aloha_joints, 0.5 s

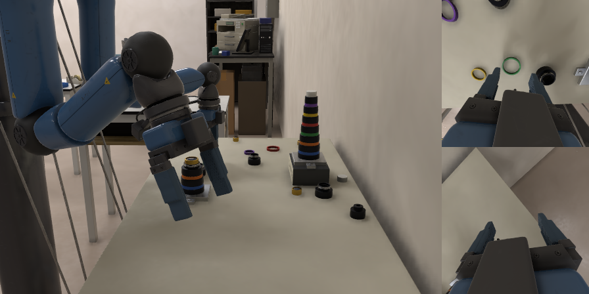R joints 30 -8 132 0 -100 0, 395 -398 207, 37 -21 -91, -50 -87 0, 94. L joints 24 -12 113 0 -101 -38, 336 328 62, 0 -1 -100, -24 -97 1, 64. Torso joints 760. Base. Camera 468 -1015 480, -7 95 -30, 100 7 -1
[0.419, -0.208, 1.969, 0.008, -1.764, -0.658, 0.68, 0.527, -0.135, 2.310, 0.001, -1.740, -0.004, 1.00, 0.760, 0.000, 0.000, 0.000]

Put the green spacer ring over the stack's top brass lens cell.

[0.443, -0.197, 1.922, 0.000, -1.727, -0.672, 0.68, 0.526, -0.135, 2.309, 0.001, -1.740, -0.004, 1.00, 0.760, 0.000, 0.000, 0.000]
